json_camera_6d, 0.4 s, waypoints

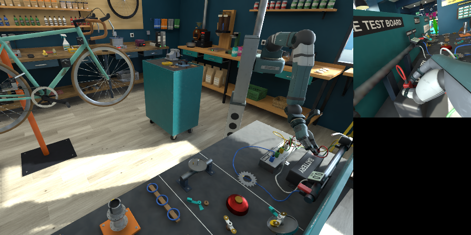R 632 154 808, 46 84 -29, -77 22 -60, 2, tips 16 35 124, 17 59 125, 7 45 63. Base. Camera 597, 2 -87 -49
{"arm": {"position": [0.632, 0.154, 0.808], "rotation": [0.439, -0.493, -0.751, -0.773, 0.218, -0.595], "gripper": 0.002, "thumb": [0.016, 0.035, 0.124], "index": [0.017, 0.059, 0.125], "middle": [0.007, 0.045, 0.063]}, "base": [0.000, 0.000, 0.000]}

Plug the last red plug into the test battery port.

{"arm": {"position": [0.634, 0.160, 0.814], "rotation": [0.442, -0.485, -0.755, -0.771, 0.226, -0.596], "gripper": 0.000, "thumb": [0.018, 0.056, 0.116], "index": [0.020, 0.039, 0.117], "middle": [0.006, 0.045, 0.063]}, "base": [0.000, 0.000, 0.000]}
